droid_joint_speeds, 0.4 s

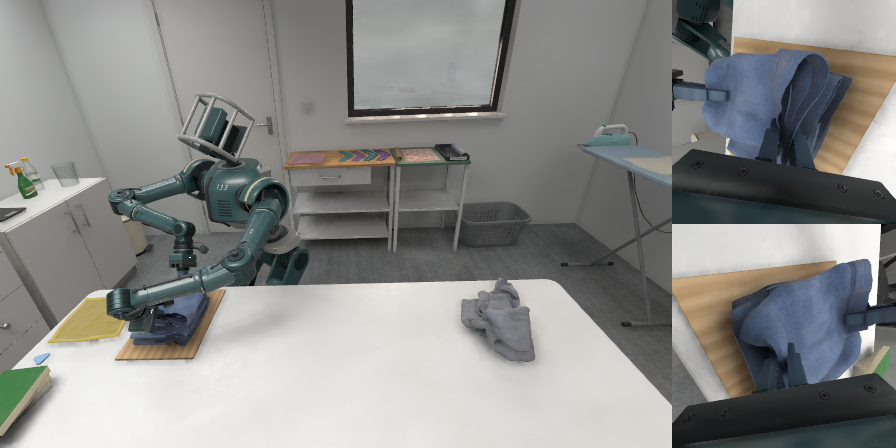R joints 89 11 -105 121 -134 68 -9, 363 88 79, 43 38 -82, 63 53 57, 10. L joints 77 37 -82 67 114 -99 -18, 481 189 82, -44 -37 -82, 63 53 -58, 14. Torso joints 293. Base. Camera 702 1129 803, -66 -59 -46, -65 76 -4

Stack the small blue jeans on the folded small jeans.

[0.01, 0.00, 0.01, -0.01, 0.01, -0.01, -0.02, 0.78, 0.01, 0.01, 0.01, 0.04, 0.01, 0.00, 0.04, 0.74, 0.000, 0.000, 0.000, 0.000]
